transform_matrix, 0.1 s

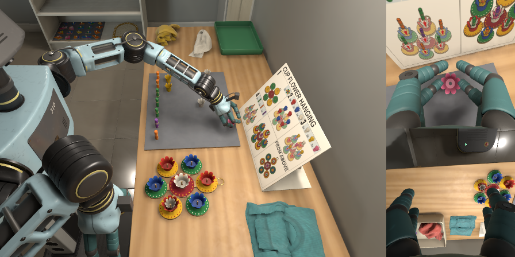R 352 -300 363, 0 0 -100, 0 100 0, 112, tips 19 -66 131, 19 66 131, -19 66 131, -19 -66 131. L 711 266 53, 63 -12 -77, -19 -98 0, 11, tips 19 16 129, 19 -11 127, -19 -20 130, -19 21 130. Base. Camera 491 -485 881, 4 65 -76, 100 -2 3
right matrix: -1.000 0.000 -0.002 0.352 0.000 1.000 0.000 -0.300 0.002 0.000 -1.000 0.363; gripper: 0.112; thumb: 0.019 -0.066 0.131; index: 0.019 0.066 0.131; middle: -0.019 0.066 0.131; ring: -0.019 -0.066 0.131
left matrix: 0.753 -0.185 0.631 0.711 -0.141 -0.983 -0.120 0.266 0.643 0.001 -0.766 0.053; gripper: 0.011; thumb: 0.019 0.016 0.129; index: 0.019 -0.011 0.127; middle: -0.019 -0.020 0.130; ring: -0.019 0.021 0.130
base: 0.000 0.000 0.000

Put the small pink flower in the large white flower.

right matrix: -1.000 0.000 -0.002 0.353 0.000 1.000 -0.001 -0.300 0.002 -0.001 -1.000 0.363
left matrix: 0.753 -0.185 0.631 0.711 -0.141 -0.983 -0.120 0.266 0.643 0.001 -0.766 0.060; gripper: 0.025; thumb: 0.019 0.022 0.131; index: 0.019 -0.021 0.131; middle: -0.019 -0.022 0.131; ring: -0.019 0.021 0.131
